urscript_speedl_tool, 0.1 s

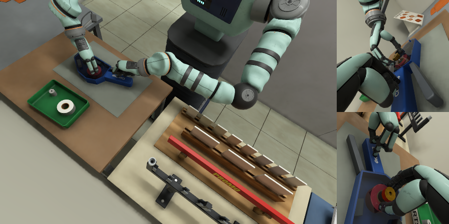R -216 582 463, 0 100 0, 45 0 -89, 33, tips 13 17 105, 20 62 106, 5 63 106. L -113 593 437, -43 90 2, 90 43 -5, 0, tips 18 -37 68, 14 -43 105, 5 -37 63. Base. Camera 1483, 12 89 44, 99 -14 0

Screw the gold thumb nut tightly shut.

speedl(in_tool([-0.001, 0.006, 0.000, -0.03, -0.01, -1.76]), a=5) # right
rq_move(151) # right
set_thumb([0.000, 0.000, 0.000]) # right
set_index([0.000, 0.000, 0.000]) # right
set_middle([0.000, 0.000, 0.000]) # right
speedl(in_tool([0.000, 0.000, 0.000, 0.00, 0.00, 0.00]), a=5) # left
rq_move(255) # left
set_thumb([0.000, 0.000, 0.000]) # left
set_index([0.000, 0.000, 0.000]) # left
set_middle([0.000, 0.000, 0.000]) # left
set_base([0.000, 0.000, 0.00])
